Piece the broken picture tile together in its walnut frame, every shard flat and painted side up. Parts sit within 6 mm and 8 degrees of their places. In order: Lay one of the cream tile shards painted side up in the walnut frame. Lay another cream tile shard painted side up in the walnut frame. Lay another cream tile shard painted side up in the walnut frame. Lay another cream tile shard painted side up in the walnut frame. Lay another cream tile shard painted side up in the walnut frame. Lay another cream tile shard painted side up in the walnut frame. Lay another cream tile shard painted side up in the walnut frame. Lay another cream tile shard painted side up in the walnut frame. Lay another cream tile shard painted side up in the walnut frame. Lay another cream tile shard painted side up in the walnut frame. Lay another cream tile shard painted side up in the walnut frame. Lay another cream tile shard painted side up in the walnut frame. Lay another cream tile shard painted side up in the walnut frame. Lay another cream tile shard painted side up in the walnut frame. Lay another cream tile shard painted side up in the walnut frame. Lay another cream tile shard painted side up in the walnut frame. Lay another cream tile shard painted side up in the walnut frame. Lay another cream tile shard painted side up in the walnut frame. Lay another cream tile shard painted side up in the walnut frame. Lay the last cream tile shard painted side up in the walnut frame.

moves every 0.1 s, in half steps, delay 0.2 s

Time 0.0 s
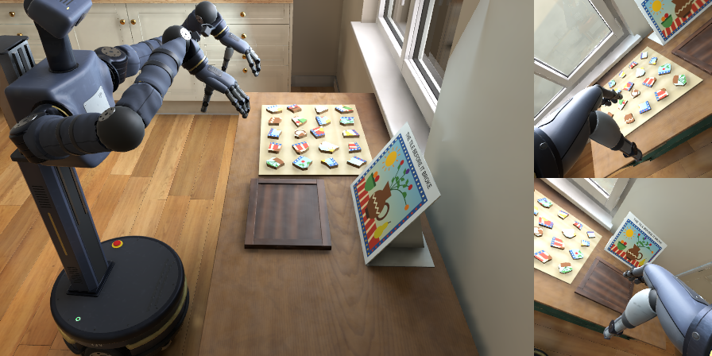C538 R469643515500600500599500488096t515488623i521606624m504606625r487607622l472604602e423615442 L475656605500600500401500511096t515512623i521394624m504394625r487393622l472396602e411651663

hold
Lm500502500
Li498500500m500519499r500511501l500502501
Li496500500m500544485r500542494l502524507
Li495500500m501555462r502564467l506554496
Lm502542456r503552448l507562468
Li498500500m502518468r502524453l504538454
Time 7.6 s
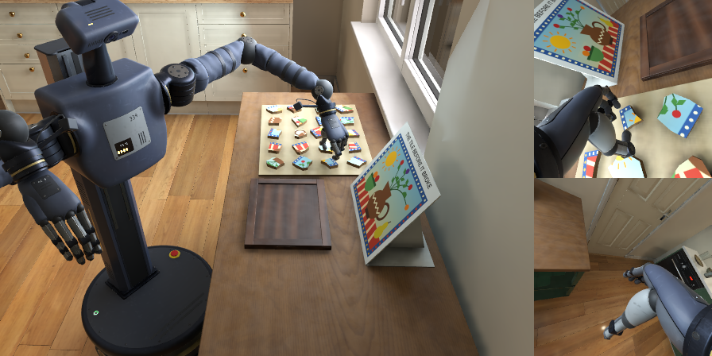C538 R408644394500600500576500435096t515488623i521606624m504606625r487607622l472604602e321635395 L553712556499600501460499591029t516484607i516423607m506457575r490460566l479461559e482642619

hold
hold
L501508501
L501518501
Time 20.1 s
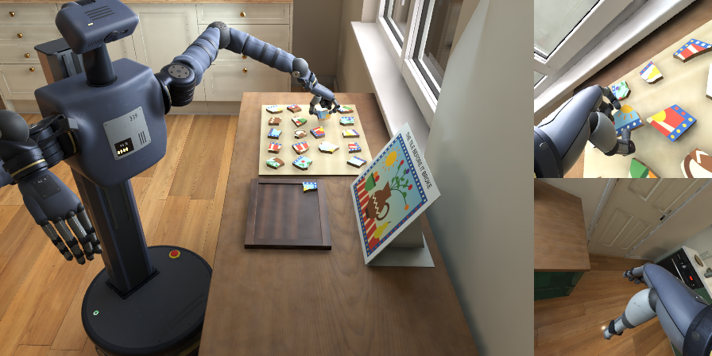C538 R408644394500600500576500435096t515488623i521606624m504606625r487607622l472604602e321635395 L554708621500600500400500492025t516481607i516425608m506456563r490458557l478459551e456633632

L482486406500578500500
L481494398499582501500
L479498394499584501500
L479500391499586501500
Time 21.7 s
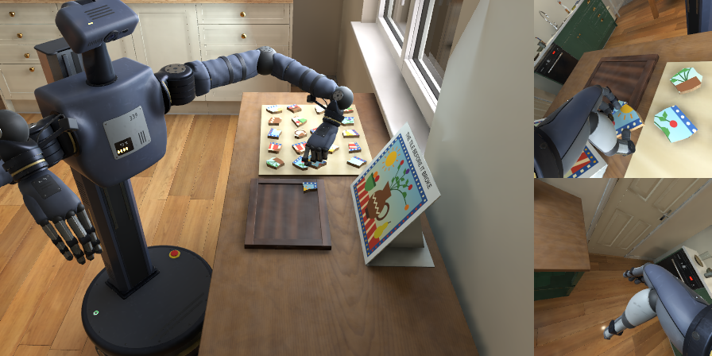C538 R409643394500600500576500435096t515488623i521606624m504606625r487607622l472604602e321635395 L537704533500600500571500571026t516481607i516425608m506455562r490458556l478459551e497645602

L484518416501568501500
L484520430499556501500
L487522448499542499500
L494520465500528500500
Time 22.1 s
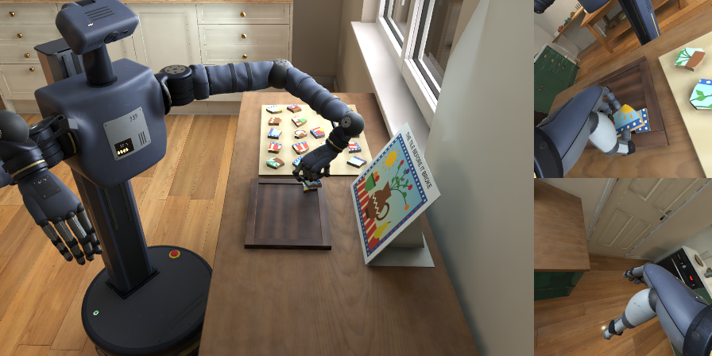C538 R408644394500600500576500435096t515488623i521606624m504606625r487607622l472604602e321635395 L533708514500600501597500523026t516481607i516425608m506455562r490458556l478459551e510645577

L496516480500516500500
hold
hold
L501498501
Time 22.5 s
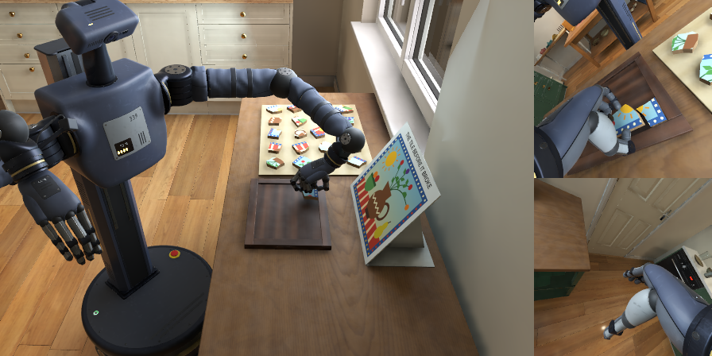C538 R408644394500600500576500435096t515488623i521606624m504606625r487607622l472604602e321635395 L531712507500600500600500504026t516481607i516425608m506455562r490458556l478459551e512648565

hold
hold
L500502500
L501506501497500500500
L504508501
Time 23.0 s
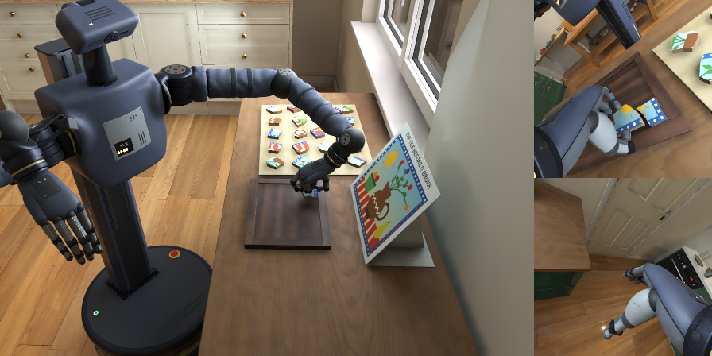C538 R408644394500600500576500435096t515488623i521606624m504606625r487607622l472604602e321635395 L531712507500600500600500505026t516481607i516425608m506455562r490458556l478459551e512648565

L504510501
L500510500499500501500
L499508501
L499506501
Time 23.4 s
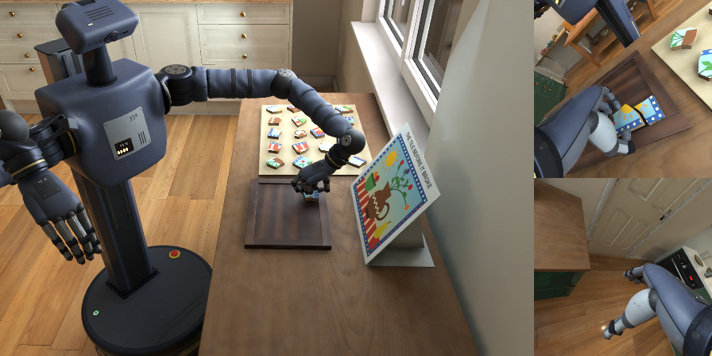C538 R408644394500600500576500435096t515488623i521606624m504606625r487607622l472604602e321635395 L532714507500600499600500505026t516481607i516425608m506455562r490458556l478459551e512649565

L499506501
L499508501
L502508504
L503506505e500492500
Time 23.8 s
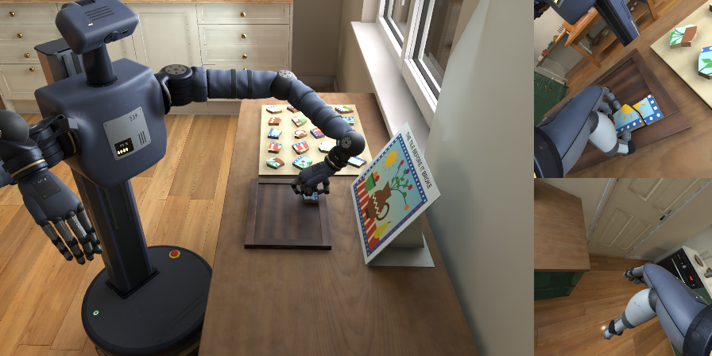C538 R408644394500600500576500435096t515488623i521606624m504606625r487607622l472604602e321635395 L532715507499600498600501505026t516481607i516425608m506455562r490458556l478459551e512650565

L503504505e501494499
L501500501
hold
hold
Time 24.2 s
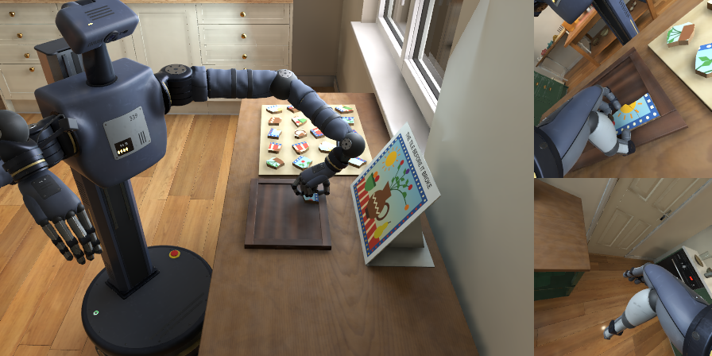C538 R408644394500600500576500435096t515488623i521606624m504606625r487607622l472604602e321635395 L532717508499600498600501505026t516481607i516425608m506455562r490458556l478459551e512649565

Lt499495498i501506498
Lt500498499i501502499
Lt500501500i500499500
Lt499502501i500498500
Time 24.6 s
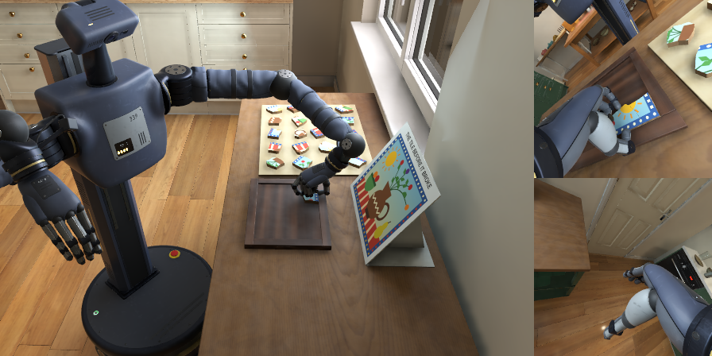C538 R408644394500600500576500435096t515488623i521606624m504606625r487607622l472604602e321635395 L532717508499600498600501505026t516481607i516425608m506455562r490458556l478459551e512649565

hold
Lt500501500m500501503r500501502l500501501
Lm500502507r500501504l500501503
Lm500501508r500503505l501503504
